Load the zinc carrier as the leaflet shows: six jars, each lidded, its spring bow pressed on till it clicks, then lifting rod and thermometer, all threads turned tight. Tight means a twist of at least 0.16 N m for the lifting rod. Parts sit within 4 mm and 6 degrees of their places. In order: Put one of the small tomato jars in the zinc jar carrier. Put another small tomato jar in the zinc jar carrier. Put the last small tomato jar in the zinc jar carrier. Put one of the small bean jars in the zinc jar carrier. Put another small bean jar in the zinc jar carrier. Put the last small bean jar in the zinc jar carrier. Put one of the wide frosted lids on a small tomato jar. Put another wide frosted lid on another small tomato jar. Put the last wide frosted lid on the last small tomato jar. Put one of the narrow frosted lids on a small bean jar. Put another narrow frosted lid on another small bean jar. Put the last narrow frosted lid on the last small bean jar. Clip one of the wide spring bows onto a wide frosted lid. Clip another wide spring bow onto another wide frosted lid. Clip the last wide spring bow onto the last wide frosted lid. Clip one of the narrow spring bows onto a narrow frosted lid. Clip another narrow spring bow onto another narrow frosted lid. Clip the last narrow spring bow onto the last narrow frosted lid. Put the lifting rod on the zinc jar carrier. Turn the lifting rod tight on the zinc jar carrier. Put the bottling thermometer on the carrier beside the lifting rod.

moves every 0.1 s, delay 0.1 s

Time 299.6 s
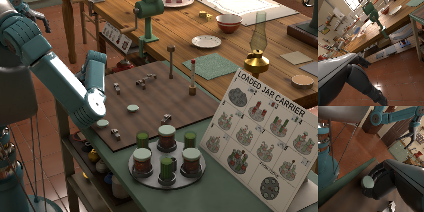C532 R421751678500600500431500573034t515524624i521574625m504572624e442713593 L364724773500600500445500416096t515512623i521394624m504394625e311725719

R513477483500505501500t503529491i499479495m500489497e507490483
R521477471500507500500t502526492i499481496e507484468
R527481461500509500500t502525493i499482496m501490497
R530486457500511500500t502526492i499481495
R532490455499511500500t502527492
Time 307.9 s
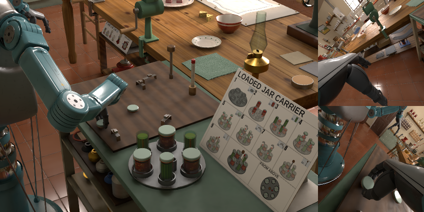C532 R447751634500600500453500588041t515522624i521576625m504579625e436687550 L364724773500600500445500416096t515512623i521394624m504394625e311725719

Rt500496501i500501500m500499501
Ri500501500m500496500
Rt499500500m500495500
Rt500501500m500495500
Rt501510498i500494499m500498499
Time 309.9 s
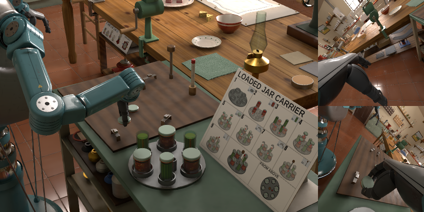C532 R472730606500600501484499599035t517522624i521574625m503571625e423683541 L364724773500600500445500416096t515512623i521394624m504394625e311725719

R531491466499512501500t501531490i499479494m501489496e503494499
R523500475499509500500t502534488i499477493m501488496e503497500
R514507484499506499500
R506507493
hold
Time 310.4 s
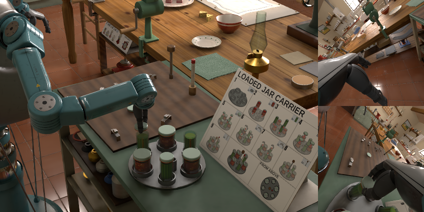C532 R486727591500600500503500600035t516522624i522573625m504571625e423682540 L364724773500600500445500416096t515512623i521394624m504394625e311725719

hold
R500500500t502532489i499479494m501489496
hold
R500502499t502530490i499480494
R501505499
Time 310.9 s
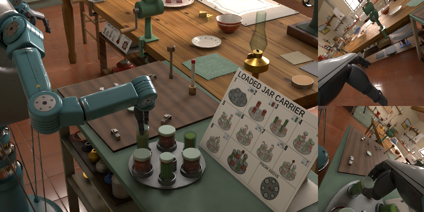C532 R486728591500600500503500600035t515522624i522573625m504571625e423682540 L364724773500600500445500416096t515512623i521394624m504394625e311725719

R501507499t503529491i498481495m501490497
R500507500
R500506500
R500505500
R500503500t501515497i499490498m500495499
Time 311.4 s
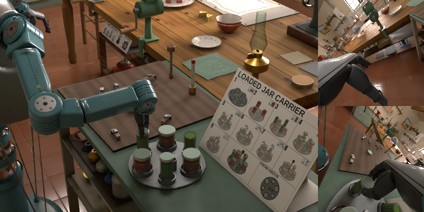C532 R486731590500600500503500600035t515522624i521573625m504571625e423683541 L364724773500600500445500416096t515512623i521394624m504394625e311725719

Rt499500500i501500500m500499500
Rt500499500i500501500m500501500
Rt500499500i500502500m500502500
Rt500499500i499502500m500503500
Rt500498500i500503500m500503500
hold
Ri500501500
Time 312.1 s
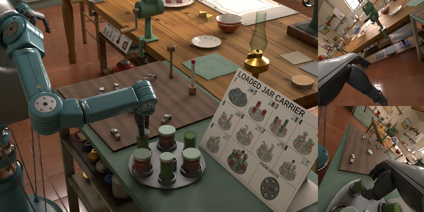C532 R486732590500600500503500600043t515518625i521577625m504575625e423683541 L364724773500600500445500416096t515512623i521394624m504394625e311725719

R500495502t500494500i500505500m500505500
R499485504500502500500t500494500m500506500
R497481514501506500500i500503500
R495487528501512501500
R493496539500517501500t500497500i500502500m500503500
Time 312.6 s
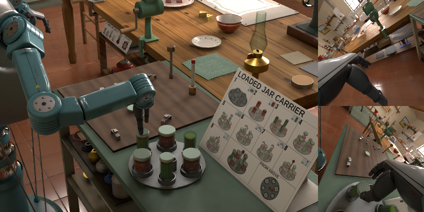C532 R485726594500600500509500600054t515512625i522581625m504581626e423683540 L364724773500600500445500416096t515512623i521394624m504394625e311725719

R492503545500519500500e501497499
R491508547500520499500e505497501
R491511547500520500500
R492512548501520500500
R492513548501520500500
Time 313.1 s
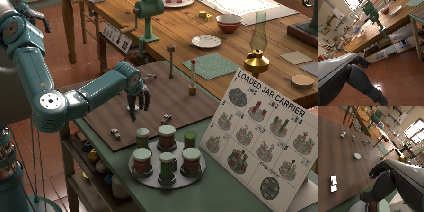C532 R481729618499600499543501591059t515510625i522583625m504584625e425682541 L364724773500600500445500416096t515512623i521394624m504394625e311725719

R491512546501520499500
R492511543501519499500
R493511541501518499500e528514528
R494512539500518500500e517537535
R493511540500517500500e506553543
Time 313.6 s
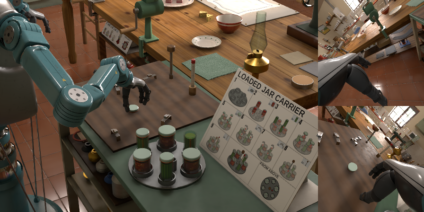C532 R477735640500600500570500571059t515510625i522583625m504584625e440683551 L364724773500600500445500416096t515512623i521394624m504394625e311725719

R493512540500516500500
R493512538500516499500
R494512531500513499500
R496511521501509499500
R498508511
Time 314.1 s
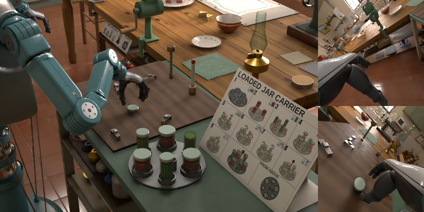C532 R474741659500600500587500550059t515510625i522583625m504584625e440707574 L364724773500600500445500416096t515512623i521394624m504394625e311725719

R499504504500501500500
hold
hold
R500509499
R500517499t500503500i499497500m500497500
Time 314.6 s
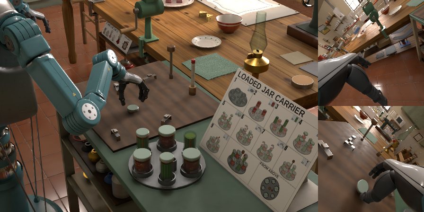C532 R474743660500600500588500548059t515510625i522583625m504584625e439710578 L364724773500600500445500416096t515512623i521394624m504394625e311725719

R500520499t501505500m500498500
R500516500t501521497i499487499m500493499
R500510500t500503500i500498500m500497500
Rt501514498i500490499m500493499
Rt500493500i501503500m500501500
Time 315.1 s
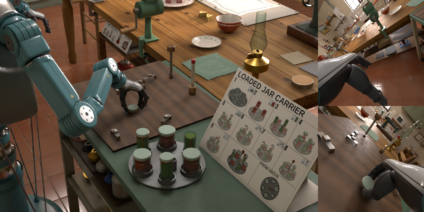C532 R474751660500600500588500548042t515520624i521577625m504578625e437712577 L364724773500600500445500416096t515512623i521394624m504394625e311725719

Rt500497500i500501500m500498500
Rm500496500
Rm500496500
Rm500495500
Rt500509500i500495500m500498500
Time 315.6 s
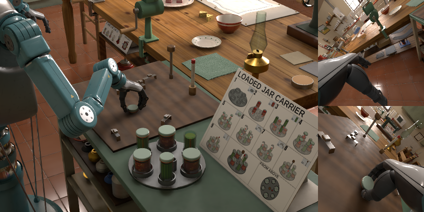C532 R474751660500600500588500548043t515518624i521577625m504573625e437712577 L364724773500600500445500416096t515512623i521394624m504394625e311725719

Rt502527494i500483497m501493498
Rt504542484i499472492m501487495
Rt504541482i499472491m501485494
R501499500t503535487i499474493m500486496
R502491497t503530490i500477494
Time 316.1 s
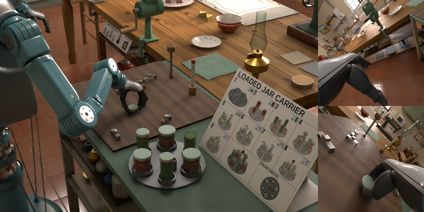C532 R474751660500600500588500548034t515524624i521574625m504572625e437712577 L364724773500600500445500416096t515512623i521394624m504394625e311725719

R506483492m500487497
R513478483t503528491i499479495m501489497
R520477473t502525492i498482495m501492497
R526480465t502522494i498484496m501493497
R529483460t502520495i498485497m501494498
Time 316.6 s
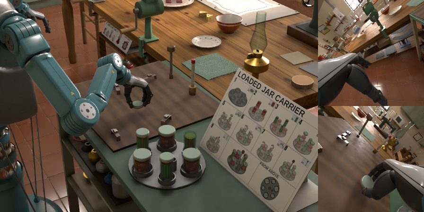C532 R480742652500600500588500548034t515523624i522574625m503570625e440706571 L364724773500600500445500416096t515512623i521394624m504394625e311725719

R531485458t502522494i499484496m501493498
R531486458500501500500t502525493i499482496m501492498
R531486458t503530490i499479494m501490497
R532487458t503533488i498477493m501489496
R532487458t503534488
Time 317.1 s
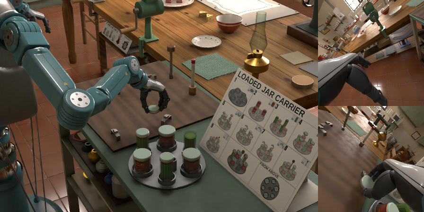C532 R496734630500600500588500547034t515523624i522574625m504570625e441688554 L364724773500600500445500416096t515512623i521394624m504394625e311725719

R531487458
R531487458i499477493
R531488457
R532488458t503532489i499478494m501490497
R531490458t503531490i498479495
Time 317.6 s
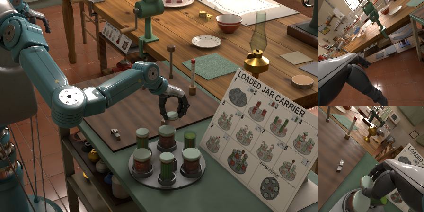C532 R512728608500600501588500547034t515523624i522573625m504570625e437682548 L364724773500600500445500416096t515512623i521394624m504394625e311725719

R528493462t503530490m501491497
R524498467t503529491i498480495
R517503477t503528491
R511508486i499481495m501492497
R505507494t502527491
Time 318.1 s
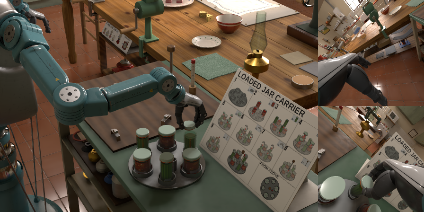C532 R524726591500600501588500547034t516523624i521574625m504570625e439680548 L364724773500600500445500416096t515512623i521394624m504394625e311725719

Rt501520495i499486497m501494499
Rt501519495i499487497
Ri499486497m501494498
hold
R500502499
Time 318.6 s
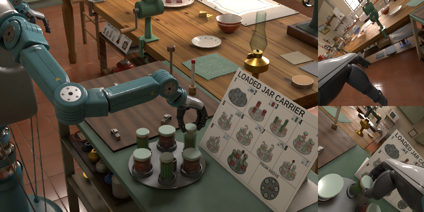C532 R525728591500600500588500547035t516522624i521574625m504570625e439680549 L364724773500600500445500416096t515512623i521394624m504394625e311725719

R500505498t501523494i499484496m501493498
R500507498t501525493i499483496m501492498
R500507499i499482496
R500506500t502525493e500498499
R500505500
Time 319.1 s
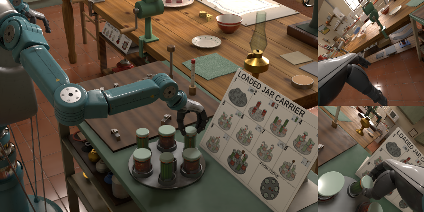C532 R525730590500600500588500547035t515523624i521574625m504570625e439681549 L364724773500600500445500416096t515512623i521394624m504394625e311725719

R500504500t501513497i499491498m500496498
Rt499500500i499500500m500499500
Rt500499500i500501500m500501500
Rt500499500i500502500m500502500
Rt500499500i500502500m500503500
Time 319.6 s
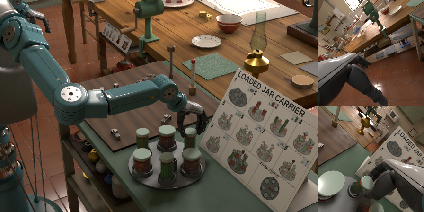C532 R525732590500600500588500547038t515520624i521575626m504571625e439680548 L364724773500600500445500416096t515512623i521394624m504394625e311725719

Rt500498500i500502500m500503500
Ri500502500
Rt500498500i500501500m500502500
R500496500t500494500i500505500m500506500
R500489500t500494500i500504500m500507500
R500484500
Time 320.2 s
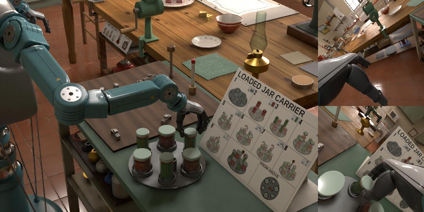C532 R525730590500600500588500547051t515515624i521581626m504579625e439680548 L364724773500600500445500416096t515512623i521394624m504394625e311725719

R500484500
R500489500
hold
hold
hold
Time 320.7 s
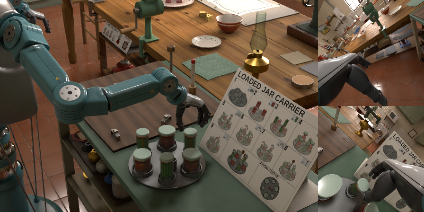C532 R525725590500600500588500547054t515513624i521582626m504582625e439679548 L364724773500600500445500416096t515512623i521394624m504394625e311725719

Rt500499500i499501500m501499500
Rt500494501i498507501m501490497
Rt500485501i497516501m501471480
Rt500479499i495520498m501465461
Rt500482498i496515497m502475456
hold
Ri499505498
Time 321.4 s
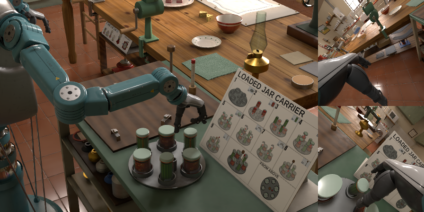C532 R525725590500600500588500547066t515492624i516601625m505545588e439679548 L364724773500600500445500416096t515512623i521394624m504394625e311725719

Rm500500496
Rm500500498
R496500504500498500500t501500500i500501499
R490501512500496500500
R482503522500493500500t500504501i500495500
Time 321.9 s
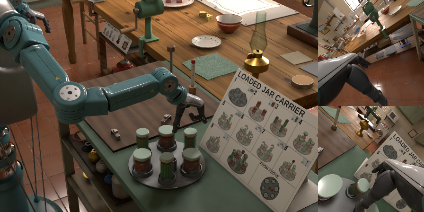C532 R525725590500600500588500548069t515488623i515602625m506544575e439679548 L364724773500600500445500416096t515512623i521394624m504394625e311725719

R474504530500491501500t500510501i500490500
R469504536500489501500t500515501
R466504540500487500500t500513500i500495498e496502498
R464505542500486500500t500511500i500494499e498500499
R464505542501487500500t500512500i500489500e501499501
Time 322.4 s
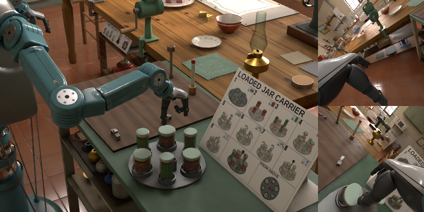C532 R511727606500600500579500562049t515503625i515590625m506544574e436682547 L364724773500600500445500416096t515512623i521394624m504394625e311725719

R464505542501487501500t500512500i500487500
R464505542500487501500t500511500i500488500
R465505543500486500500t500509500i500488500
R465504543501486500500t500508500i500495500
R464504543501486501500t500503500i500495500
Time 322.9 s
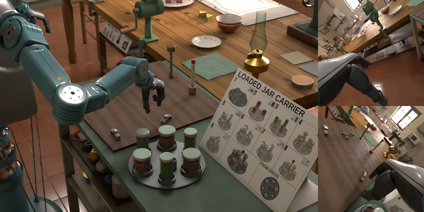C532 R493730628500600499561501579025t515519625i515573625m506544574e439680549 L364724773500600500445500416096t515512623i521394624m504394625e310725719

R464505542501487501500t500503500
R465505541501487500500t500503499i500495499
R465505542501487500500t501515496i502485496m500500497
R464505543501487501500t500503500i500498500m499500500
R464505544500486501500t501509498i501492498m500500498
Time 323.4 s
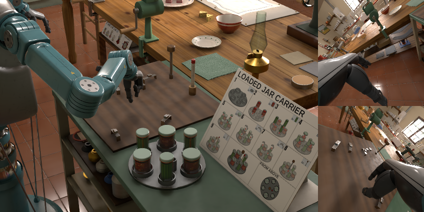C532 R474732650500600500541500591012t515527623i516564624m506543574e448682557 L364724773500600500445500416096t515512623i521394624m504394625e311725719

R464504544500486500500t499494502i498508502m500500502
R464504543501486500500
R464505542501487500500
R465505542500487500500
R466505540500487500500i500501500
